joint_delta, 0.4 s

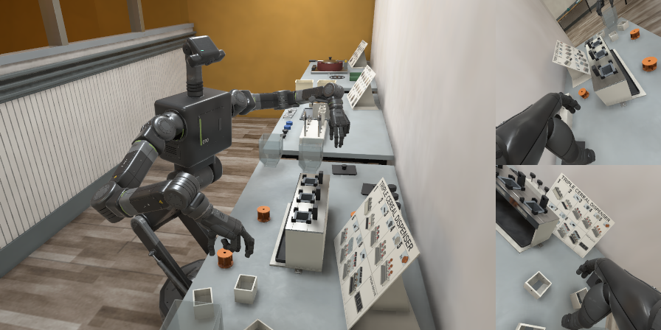R joints 36 64 -12 91 82 -78 -24, 492 -430 213, 0 1 -100, 85 53 1, 80, tips 15 -1 124, 23 95 125, 7 95 125, -10 41 67, -21 39 60. L joints 42 77 -24 97 105 -76 -37, 438 402 253, 0 -2 -100, -64 77 -1, 79, tips 15 0 124, 23 -94 126, 6 -94 126, -9 -40 67, -22 -39 60. Torso joints 260. Base. Camera 1033 -1081 831, -54 74 -40, 82 57 -4

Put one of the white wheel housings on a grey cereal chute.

R541443449427351561629500t500501500i500500500m500500500r500500500l500500499 L500500500500500500500501t500500500i500500500m500500500r500500500l500500499 B500500500
